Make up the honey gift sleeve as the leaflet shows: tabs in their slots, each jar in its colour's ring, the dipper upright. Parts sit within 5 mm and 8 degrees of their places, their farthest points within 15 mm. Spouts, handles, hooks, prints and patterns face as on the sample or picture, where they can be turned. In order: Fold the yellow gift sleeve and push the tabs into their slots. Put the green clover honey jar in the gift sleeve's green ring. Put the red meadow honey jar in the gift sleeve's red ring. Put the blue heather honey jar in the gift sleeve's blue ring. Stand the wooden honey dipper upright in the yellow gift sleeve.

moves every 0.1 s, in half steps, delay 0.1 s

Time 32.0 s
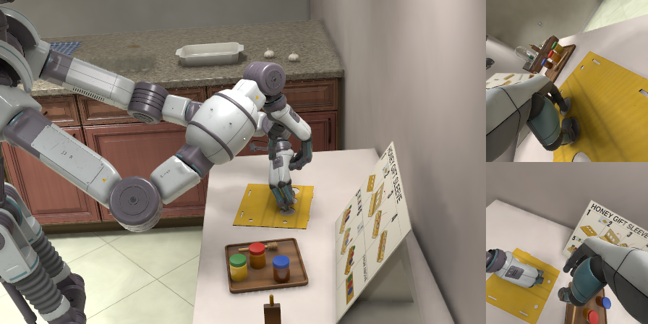C528 R516686607469594517592534482038t521529653i530587655m506587655e427677541 L522742636532594487520506598006t524461633i527424635m509446593e411675704

Lt500498500i500504500
Lt500497500i501504500
Lt500496500i501504500
Lt500496500i500504500
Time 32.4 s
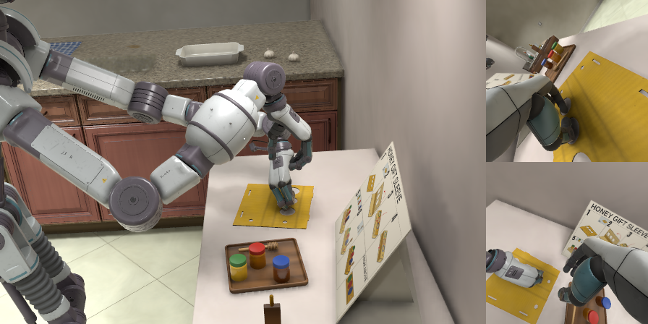C528 R516686607469594517592534482038t521529653i530587655m506587655e427676541 L522742636532594487520507598002t524459633i527429635m509446593e411675704

L500502500t500499499i500501499
Lt500498499i500503498m500500498
Lt501496499i501504498m500500496
Lt501496499
L500504500m500500497
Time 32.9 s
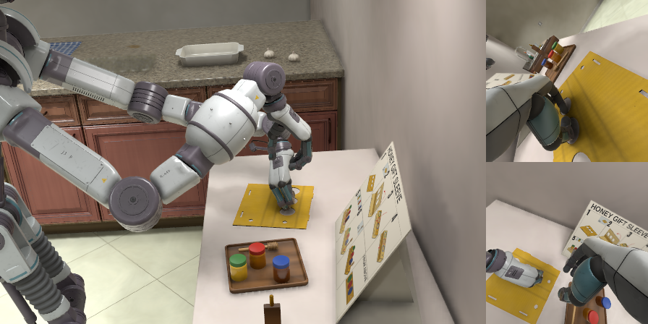C528 R516686607469594517592534482038t521529653i530587655m506587655e427676541 L522742636532594487520507598000t524458633i527429636m509445590e411675704

hold
L500504500
hold
L500502500
Li501505498m500500499
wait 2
L500498500501500496500t501495498i501506497m500500498
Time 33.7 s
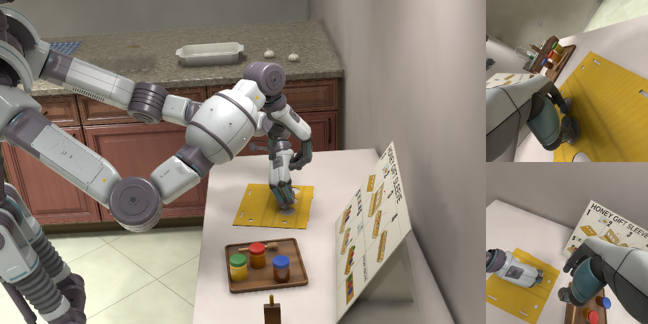C528 R516686607469594517592534482038t521529653i530587655m506587655e427677541 L522742636532594487520507598000t524458633i527429636m509445587e411675704

L499492502499500492500
L496480502497500485500t501493497i501507496m500500497
L493470502495500478500
L490460503494500469500t501492497i501508496m500500498
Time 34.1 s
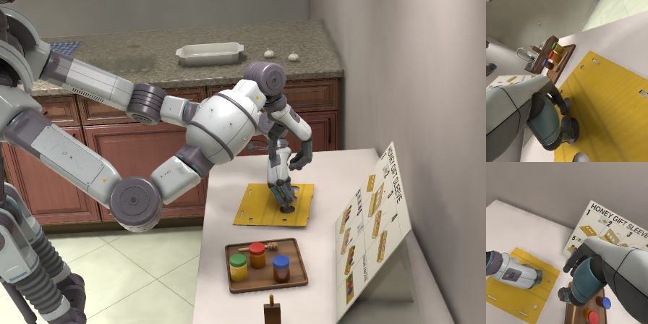C528 R516686607469594517592534482038t521529653i530587655m506587655e427676541 L522738636541590486521506598000t524458633i527429636m509445584e407680711

L485454503493500464500
L481450505490500461500t502491496i502510495m500500498
R500500500 L476452504490500461500
L475456506491500460500t502489495i502511494m500499498
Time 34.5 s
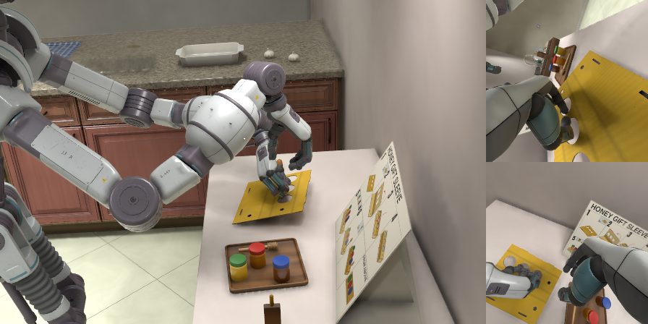C528 R516686607469594517592534482038t521529653i530587655m506587655e427676541 L520728637562576482522506597000t524458634i527429636m509445582e396689724

L472456506491500460500
L468460508491500460500m500499498e438540546
L465460508491500460500
L465464508491500463500
